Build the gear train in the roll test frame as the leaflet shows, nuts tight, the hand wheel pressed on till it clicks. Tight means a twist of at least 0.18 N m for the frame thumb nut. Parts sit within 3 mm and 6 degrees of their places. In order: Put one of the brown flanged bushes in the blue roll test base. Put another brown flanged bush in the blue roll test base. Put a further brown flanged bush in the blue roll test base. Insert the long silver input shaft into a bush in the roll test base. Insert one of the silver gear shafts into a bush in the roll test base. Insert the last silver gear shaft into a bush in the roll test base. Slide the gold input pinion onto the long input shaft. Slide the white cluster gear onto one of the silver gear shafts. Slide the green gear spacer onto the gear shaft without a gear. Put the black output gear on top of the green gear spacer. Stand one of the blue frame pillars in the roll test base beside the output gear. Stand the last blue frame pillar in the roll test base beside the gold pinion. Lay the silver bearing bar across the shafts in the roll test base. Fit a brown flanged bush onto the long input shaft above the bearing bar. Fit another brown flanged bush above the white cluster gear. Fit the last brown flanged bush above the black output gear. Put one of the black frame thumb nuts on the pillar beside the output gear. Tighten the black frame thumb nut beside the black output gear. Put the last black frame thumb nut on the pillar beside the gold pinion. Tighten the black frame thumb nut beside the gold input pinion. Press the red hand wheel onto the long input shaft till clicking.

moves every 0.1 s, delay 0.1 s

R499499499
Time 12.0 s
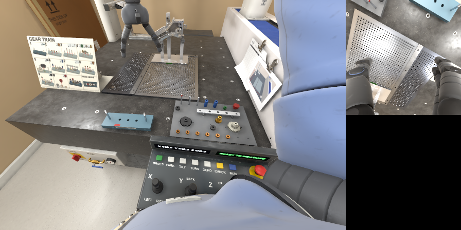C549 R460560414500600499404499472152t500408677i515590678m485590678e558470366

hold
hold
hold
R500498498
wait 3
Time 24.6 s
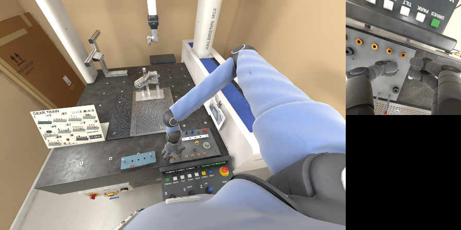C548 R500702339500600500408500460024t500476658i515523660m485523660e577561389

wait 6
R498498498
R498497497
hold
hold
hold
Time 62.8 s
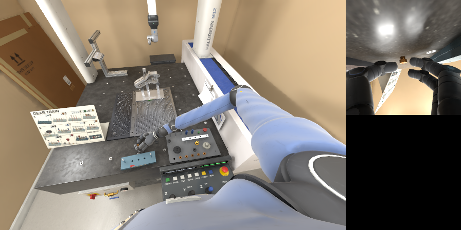C549 R429715364417555488503482402025t500475658i515523660m485522659e589604375

R500493499501500498500
R499490499502500495500
R498490498502499492500
R498493497503498489500e483477513
R498495498505497486500e475471516
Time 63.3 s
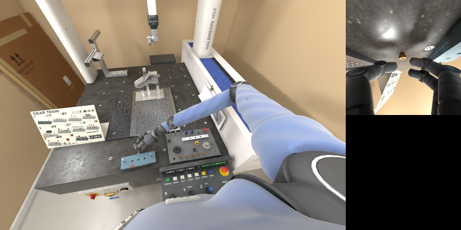C549 R429712364422561489502484401025t500475658i515523660m485523660e587600377

R498497498506497484500e468469517
R498498497506496483500
R498499498506496482500
R498499498506496482500
R498499498505496482500
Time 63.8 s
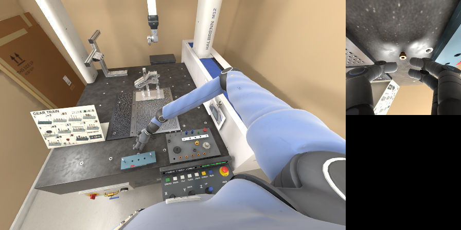C549 R429712364442581492505493400025t500475658i515523660m485523660e572585385

R498499498505495482500
R498499498505495481500e441470507
R497499498505495481500
R497499498505495481500
R498500498504495482500
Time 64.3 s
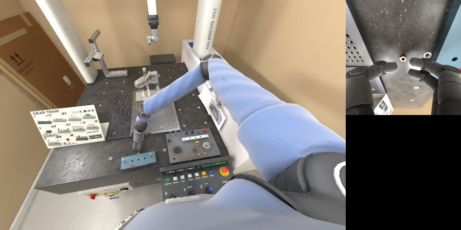C549 R429712363471595496513499401025t500475658i515523660m485523660e545571389

R498499498504496483500
R498499498503496484500
R498499498503497487500
R498500498502498490500
R499500498501498493500
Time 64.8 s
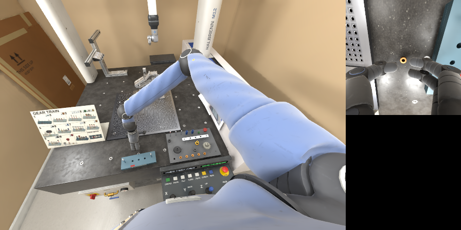C549 R430712363496600500519500402025t500475658i515523660m485523660e520564387

hold
hold
hold
hold
hold
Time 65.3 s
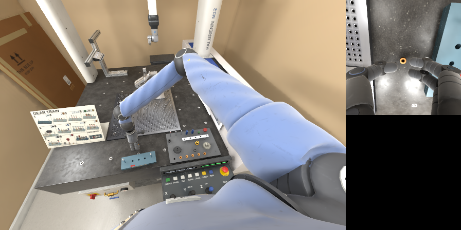C549 R430712363500600500521500402025t500475658i515523660m485523660e514563385

hold
hold
R498504498t500501500
R497508498
R498510498
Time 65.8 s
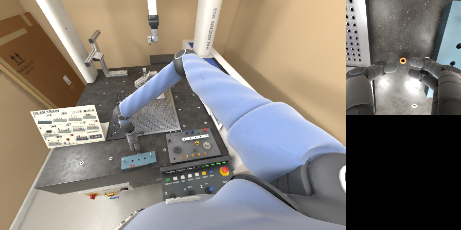C549 R429714363500600500521500402025t500476658i515523660m485523660e514564385

R499508499
R499504499
hold
hold
Rt500504500i500495500m500495500
hold
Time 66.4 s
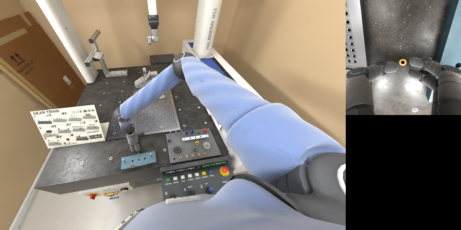C549 R429717363500600500521500402024t500476658i515523660m485523660e513567384

Rt500504501i500495500m500495500
Rt500503501i500495500m500495500
Rt500503500i500495500m500495500
Rt500503500i500495500m500495500
R500499499t500504500i500495500m500495500
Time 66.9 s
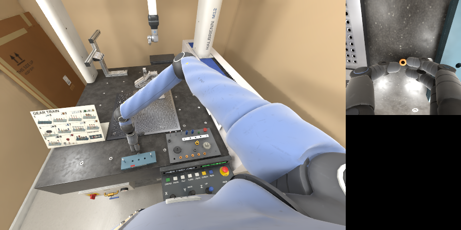C549 R429717363500600500521500402011t500482659i515515660m485515660e513567384

Rt500499500i500500499m500495500
Ri500500499m500495500
Rt500502499i500498499m500500499
Rt500504498i500497499m500500499
Rt500503499
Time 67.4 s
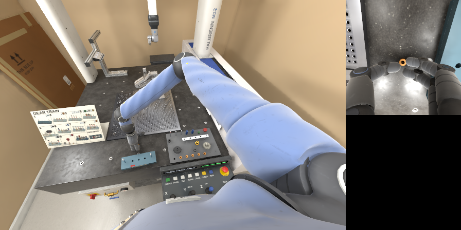C549 R429717363500600500521500402007t500482659i515515660m485509660e513567385

hold
hold
R499487499e500490501
R500475497e501482502
R503468486e504480503
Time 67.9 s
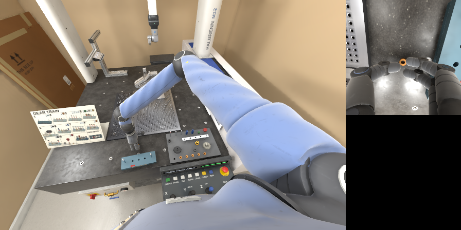C549 R429714363500600500521500402007t500483659i515515660m485510659e513566384

R507469472e506484503
R509477461e501490501
R510487455t500503499i500496499e496497499
R510494453t500504498e494504498
R509497458i500495498m500499500e494505498
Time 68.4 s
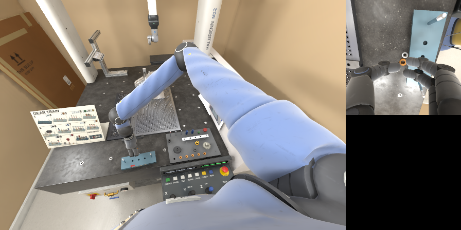C548 R433702346500600501521501402007t500483659i515515661m485510659e514557386

R507507467e493512497
R506516477e494516497
R503518487
R500513495
R500508498
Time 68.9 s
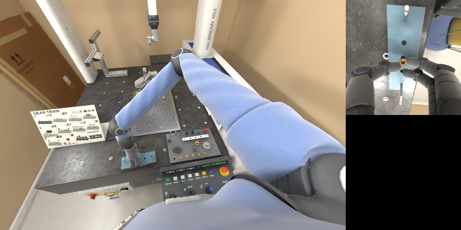C548 R436708333500600500521500402007t500483659i515515661m485509659e511563384

hold
R499499499
hold
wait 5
R500500499
R500501499
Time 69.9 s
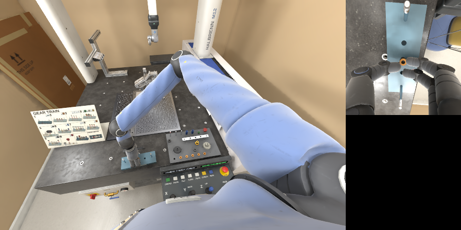C548 R436709333500600500521500402006t500483659i515515661m485509659e510565384

R499501499
R499501499
hold
R499501499
hold
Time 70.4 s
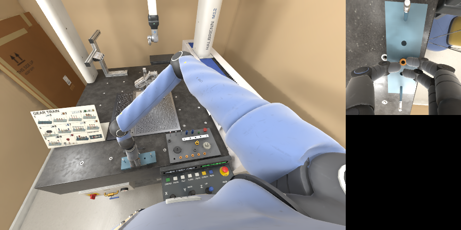C548 R436710333500600500521500402006t500483659i515515661m485509659e510566384

R500500499
R500500499
hold
hold
R499499499
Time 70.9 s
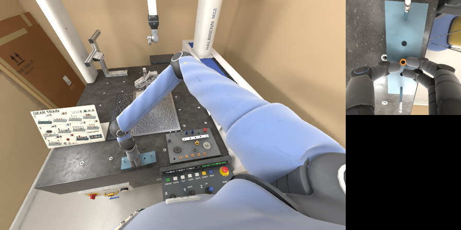C548 R436711334500600500521500402007t500483659i515515661m485509659e510566384

hold
Rt500503499i500494497
hold
hold
R499501499
R499503499i500496498
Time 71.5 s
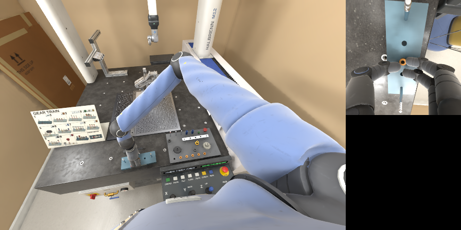C548 R436711334500600500521500402007t500483660i515514661m485509659e510566384

Rt500501499i500499499
R500500499t500499500i500501500m500501500
Rt500497500i500502500m500503500
Rt500496500i500504500m500504500
Rt500494500i500506500m500509500
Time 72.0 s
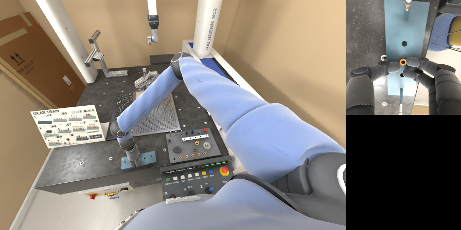C548 R436712334500600500521500402010t500481660i515516661m485510659e510567384

Ri500507500m500511501
Rt500497499i500505500
hold
hold
Rm500501500
hold
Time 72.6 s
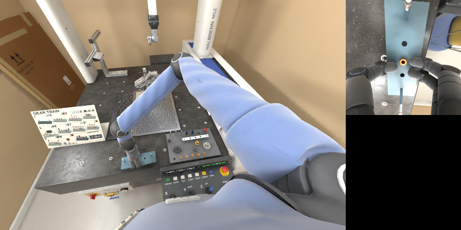C548 R436712334500600500521500402025t500475659i515523660m485522660e510567384

Ri500500499
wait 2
R500485499
R503470499
R514460500500501500500e516470507
R525461500500502500500e524469508
R525471501500508500500
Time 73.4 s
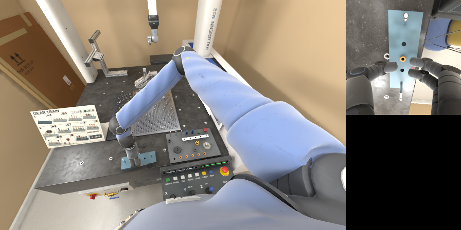C548 R439702334500600500520500402025t500475659i515523660m485522660e514559386

R521486501500515499500
R523495500499519499500
R527497501499519499500
R534498502500519500500
R538499502500519500500e540501506
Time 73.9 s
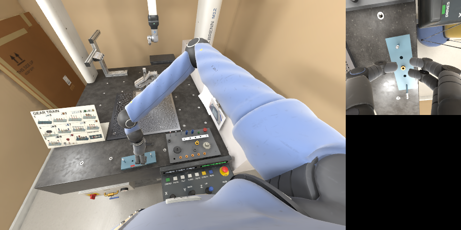C548 R452694335500600500495500400025t500475659i515523660m485522660e528555389

R539499501500519500500
R539499502500519499500
R539499502500519499500
R539499502500519499500e546502502
R539499502500519500500e546500499
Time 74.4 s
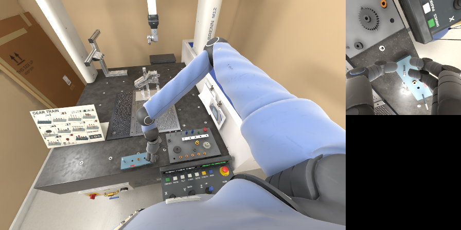C548 R473693337500600500460500408025t500475659i515523660m485522660e549555391

R539499502500519500500e548499498
R535500502499519499500
R531500502500519499500
R531505502500518500500
R534508502500517500500e546506492
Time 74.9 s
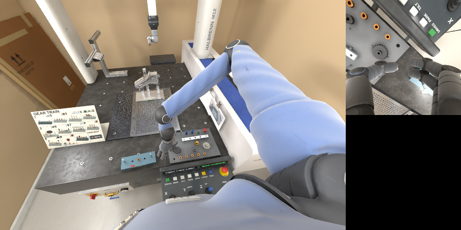C548 R493695338500600500430500428025t500475659i515523660m485522660e571557390

R536513502500517500500
R533518502500517500500e549521486
R523523501500512500500e541534484
R512526500500507499500e525533489
R503523499
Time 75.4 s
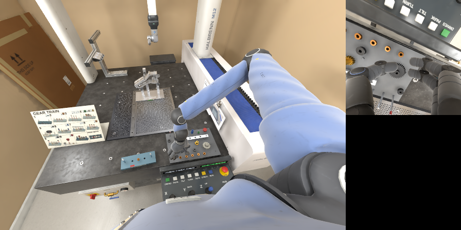C548 R510703340499600500413499451025t500475659i515523660m485522660e594566384

R499517499
R498509498
hold
hold
hold
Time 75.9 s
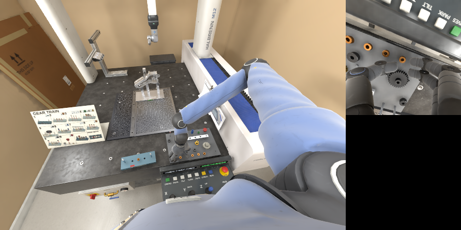C549 R511711340500600500412500453025t500475659i515523660m485522660e595573383

R500499499
hold
hold
R500503499
R501507499
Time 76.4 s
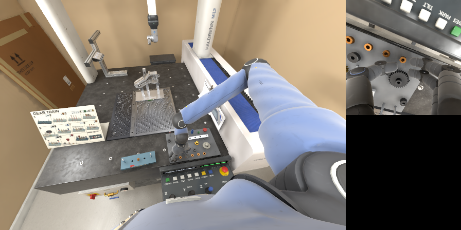C548 R511711340500600500412500453025t500475659i515523660m485522660e595573383

R501508498
R500507498
hold
R499500499
Rt500505500i500496500m500496500
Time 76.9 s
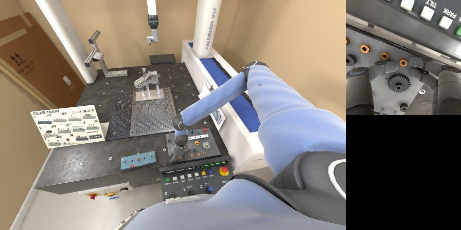C548 R511715340500600500412500453025t500475659i515523660m485522660e595576382

Rm500495500
Rt500505500i500495500m500495500
Rt500503500i500495500m500495500
Rt500503500i500495500m500495500
Rt500503500i500495500m500495500
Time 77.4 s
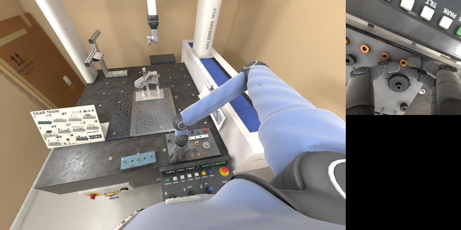C548 R511715340500600500412500453013t500481659i515517660m485516660e595576382

Rt500504500i500495500m500495500
Rt500499500i500501500m500495500
Rm500495500
Rt500502498i500498499m500500499
Rt500504498i500496499m500500499
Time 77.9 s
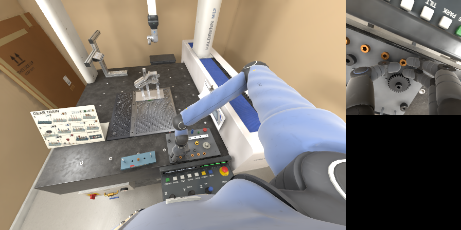C548 R511715340500600500412500453008t500482659i515516660m485509660e595576382

Rm500500499
Ri500496499
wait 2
R499495499
R499491499
R499483498
R497474498e503481503
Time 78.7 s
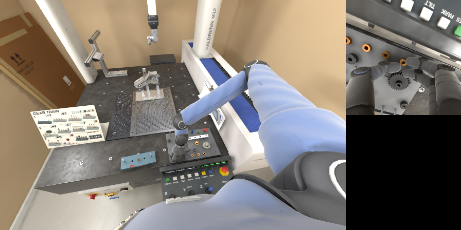C549 R511712340500600500411500453007t500483659i515515661m485509659e595575382

R488464498e492474507
R479460497500498500500e481472509
R476470496500492499500t500504499i500495498e478480510
R476484496500486499500e476490508
R472492496500483500500e472495507
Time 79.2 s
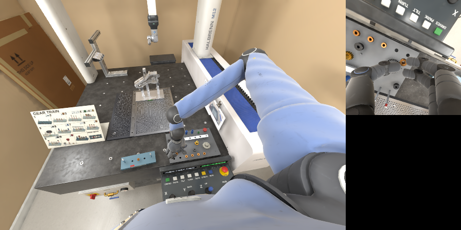C548 R503696339500600500415500447006t500483659i515515661m485509659e588564386

R466494496500482500500
R461495495500481500500
R458496494500481500500
R456495493500482500500e454496505
R456495494501482500500
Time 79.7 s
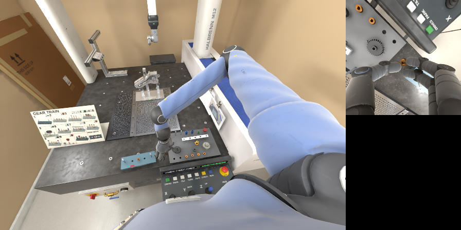C549 R484694337500600500438500421006t500483659i515515661m485509659e567562390

R456495494501481500500
R457495494500482500500
R457495495500482500500
R457495495500482501500e461494497
R457495494501482501500
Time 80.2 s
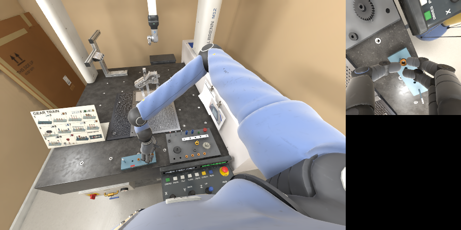C548 R461692335500600500468500405006t500483659i515515661m485509659e542561390

R457495494501482500500
R457496494500481500500
R458496494500481501500
R466498495500482501500
R474500496501483500500e474496493
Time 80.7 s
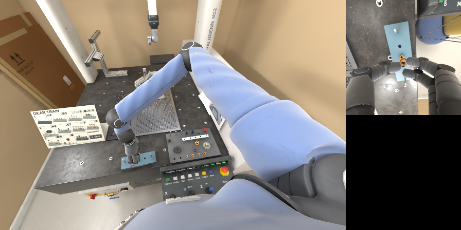C548 R439690332500600500503500400006t500483659i515515661m485509659e520558387

R478504497501486500500e478497494
R479508497500491501500
R481516497500495501500
R484524497
R489529497
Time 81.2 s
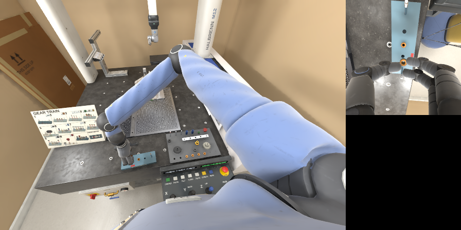C548 R428696332500600500521500402006t500483659i515515661m485509659e508559384

R494530499
R498526499
R499518499
R500509498
hold
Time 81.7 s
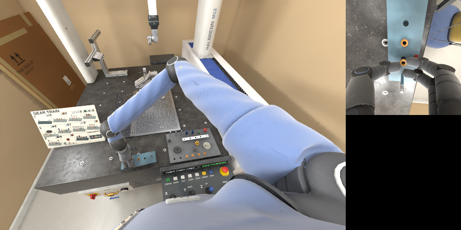C548 R426709331500600500521500402006t500483659i515515661m485509659e505570381

hold
hold
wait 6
R500501499500500499500
R500502499
R499502499
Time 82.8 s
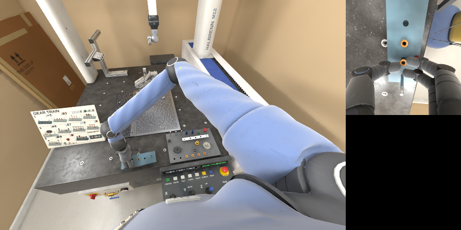C548 R426710332500600500521500402006t500483659i515515661m485509659e505571381

R499501499
hold
R500500499
R500501499e499498500
Re500500500
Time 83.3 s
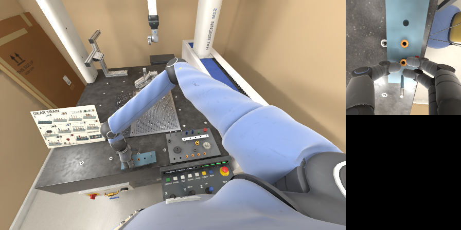C548 R426711332500600500521500402006t500484659i515515661m485509659e505572381

hold
hold
hold
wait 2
R499496498
R499493499
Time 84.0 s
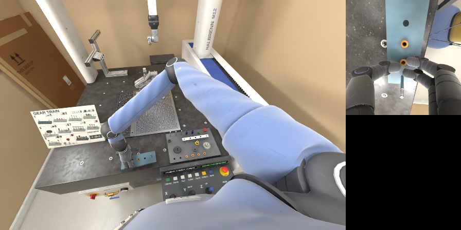C548 R426711332500600500521500402006t500484659i515515661m485509659e504571381

R499493500501500498500
R499496502501500494500
R497498504502500489500
R496499506504500485500
R496499506505500484500
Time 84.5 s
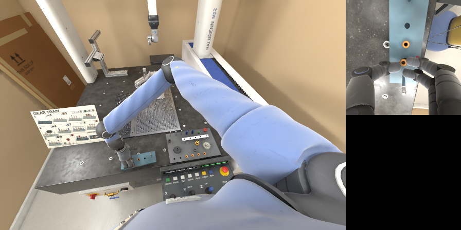C548 R426709333508600501521499402006t500483659i515515661m485509659e498569379

R496500504504500485500
R498502503503500489500
R499505501502500493500
hold
hold
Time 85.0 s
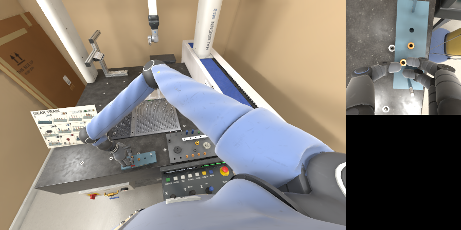C548 R426710336530595506521500402006t500484659i515515661m485509659e481569370

R500499500
hold
hold
hold
R501499500e499497500
hold
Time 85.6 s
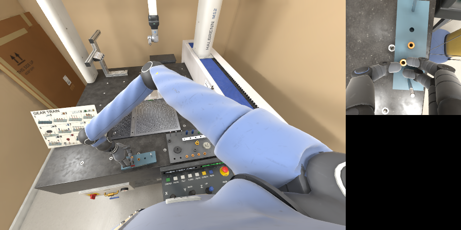C548 R426711336530595506521500402006t500484659i515515661m485509659e479570369

hold
hold
hold
R500500499
hold
R500501499
